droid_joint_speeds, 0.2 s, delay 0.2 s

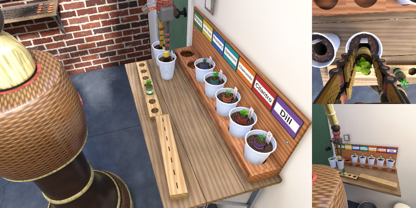R joints -5 29 31 83 0 37 21, 644 58 188, 0 0 -100, -28 -96 0, 32. Torso joints 419. Base. Camera 168 -741 722, 32 64 -70, 86 -50 -6

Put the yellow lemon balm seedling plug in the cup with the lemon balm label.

[0.01, 0.07, 0.02, -0.04, 0.00, -0.05, -0.01, 0.77, 0.000, 0.000, 0.000, 0.00]
